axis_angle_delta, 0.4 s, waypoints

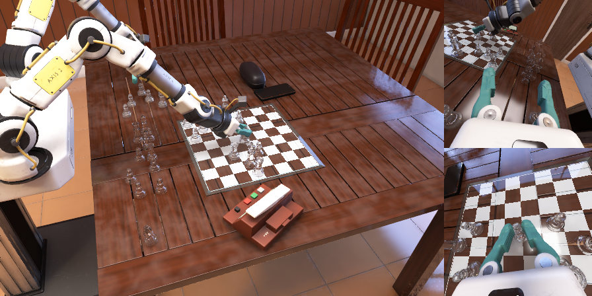R 654 -126 802, 78 11 -62, 14 -99 0, 13. L 411 152 881, 14 -96 -24, -99 -16 5, 72. Camera 318 -922 1449, 24 73 -64, 95 -31 0

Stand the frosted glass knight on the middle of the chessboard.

right position: 0.0 0.0 0.0; gripper: 3.9
left position: 0.0 0.0 0.0; rotation: 0.63 -0.77 -0.11 0.1
